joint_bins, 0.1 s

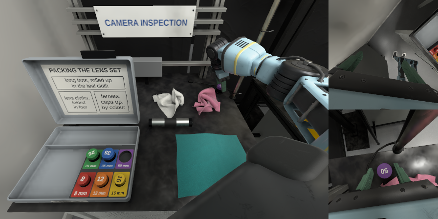R joints 111 52 -83 52 66 -94 113, 571 -603 41, -15 -34 -93, -91 41 -1, 58. L joints 23 109 27 104 114 -103 22, 399 474 283, 0 0 -100, 0 -100 0, 110. Torso joints 362. Base. Head -30 45. Camera 200 -40 465, 61 -35 -71, -50 -87 0

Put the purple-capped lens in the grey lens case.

128 128 128 128 128 128 128 122 128 128 128 128 128 128 128 255 128 128 128 128 128 128
